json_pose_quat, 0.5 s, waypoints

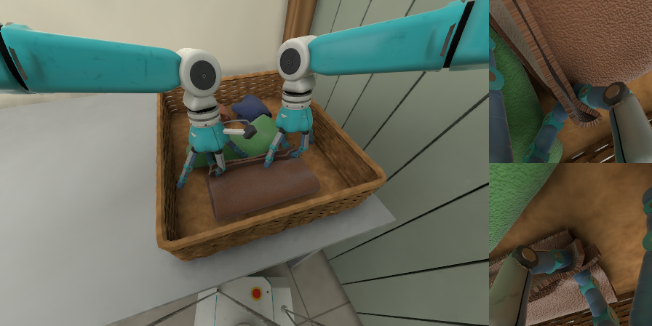R 456 -121 38, -24 -8 -97, -79 -57 24, 3, tips 0 -8 120, 80 0 120, 0 9 121, -80 0 120. L 399 69 39, -24 -6 -97, -79 -57 23, 3, tips 0 11 122, 86 0 117, 0 -6 119, -87 0 116. Base. Head 0 52. Camera 152 0 380, 62 0 -78, 0 -100 0
{"right": {"position": [0.456, -0.121, 0.038], "rotation": [0.089, 0.881, -0.457, -0.088], "gripper": 0.003, "thumb": [0.000, -0.008, 0.120], "index": [0.080, 0.000, 0.120], "middle": [0.000, 0.009, 0.121], "ring": [-0.080, 0.000, 0.120]}, "left": {"position": [0.399, 0.069, 0.039], "rotation": [0.081, 0.882, -0.455, -0.093], "gripper": 0.003, "thumb": [0.000, 0.011, 0.122], "index": [0.086, 0.000, 0.117], "middle": [0.000, -0.006, 0.119], "ring": [-0.087, 0.000, 0.116]}, "base": [0.000, 0.000, 0.000], "head": [0.001, 0.902]}

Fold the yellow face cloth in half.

{"right": {"position": [0.459, -0.120, 0.045], "rotation": [0.079, 0.886, -0.450, -0.078], "gripper": 0.025, "thumb": [0.000, -0.019, 0.123], "index": [0.095, 0.000, 0.109], "middle": [0.000, 0.019, 0.123], "ring": [-0.096, 0.000, 0.108]}, "left": {"position": [0.400, 0.069, 0.045], "rotation": [0.068, 0.880, -0.463, -0.081], "gripper": 0.024, "thumb": [0.000, 0.018, 0.123], "index": [0.095, 0.000, 0.109], "middle": [0.000, -0.019, 0.123], "ring": [-0.097, 0.000, 0.107]}, "head": [0.001, 0.901]}
